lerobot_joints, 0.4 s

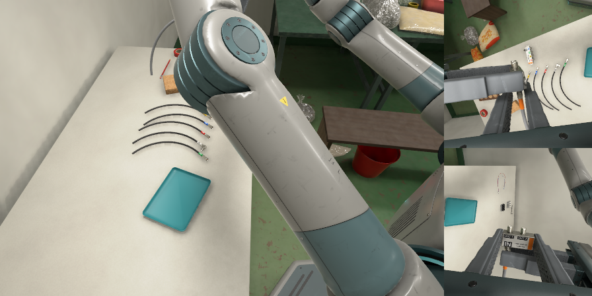R joints 97 21 -46 49 -51 107 -148, 668 -90 1297, -32 83 -46, -19 42 89, 54. L joints 124 2 -95 47 125 -90 74, 698 -77 1285, 14 -33 -93, -38 85 -36, 21. Torso joints 642. Camera 239 440 1584, 43 -49 -76, -75 -66 0
{"right_j1.pos": 96.7, "right_j2.pos": 21.0, "right_j3.pos": -46.3, "right_j4.pos": 48.7, "right_j5.pos": -51.5, "right_j6.pos": 106.8, "right_j7.pos": -147.9, "right_grip.pos": 42, "left_j1.pos": 124.4, "left_j2.pos": 1.9, "left_j3.pos": -95.0, "left_j4.pos": 46.7, "left_j5.pos": 124.5, "left_j6.pos": -90.2, "left_j7.pos": 73.7, "left_grip.pos": 16, "t1.pos": 642.0}

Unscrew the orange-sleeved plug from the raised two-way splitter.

{"right_j1.pos": 86.0, "right_j2.pos": 22.6, "right_j3.pos": -38.1, "right_j4.pos": 52.6, "right_j5.pos": -41.5, "right_j6.pos": 98.9, "right_j7.pos": -146.5, "right_grip.pos": 34, "left_j1.pos": 121.8, "left_j2.pos": 17.5, "left_j3.pos": -92.2, "left_j4.pos": 72.8, "left_j5.pos": 122.4, "left_j6.pos": -65.0, "left_j7.pos": 82.3, "left_grip.pos": 16, "t1.pos": 642.1}
